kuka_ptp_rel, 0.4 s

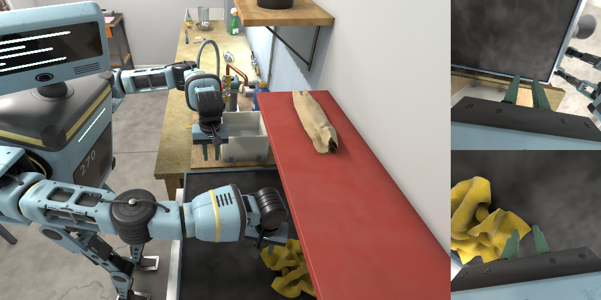R joints 103 11 -91 29 -90 85 -64, 671 -218 21, 3 1 -100, -99 14 -3, 28. L joints 111 15 -82 85 94 -100 -11, 488 31 144, 0 0 -100, -99 -14 0, 26. Torso joints 483. Base. Camera 590 -599 746, -6 74 -67, 100 9 0

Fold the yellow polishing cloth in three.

R: PTP_REL {A1 0.00, A2 -3.53, A3 0.16, A4 -7.61, A5 0.26, A6 0.42, A7 -3.63}
L: PTP_REL {A1 0.01, A2 -0.09, A3 -0.01, A4 -0.06, A5 0.00, A6 -0.01, A7 0.03}
